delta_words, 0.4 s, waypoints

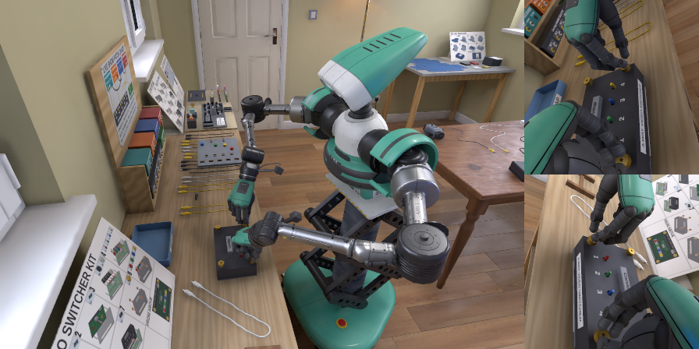R -51 722 841, 0 100 1, -36 1 -93, 5, tips 15 37 124, 24 57 125, 6 57 125, -10 40 66, -21 39 60. L -25 723 674, 0 100 -1, 58 -1 -81, 5, tips 15 -37 125, 23 -56 126, 6 -57 126, -10 -40 66, -21 -39 59. Base. Camera 805, 0 54 84, 100 -1 0

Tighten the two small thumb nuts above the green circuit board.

R left 5 up 1 near 1 tipnear 1 ccw 39 open 1t500500500i500500500m500500500r500500500l500500500 L right 1 up 1 away 3 ccw 39 close 1t500500499i500500499m500500500r500500500l500500500 B500500500
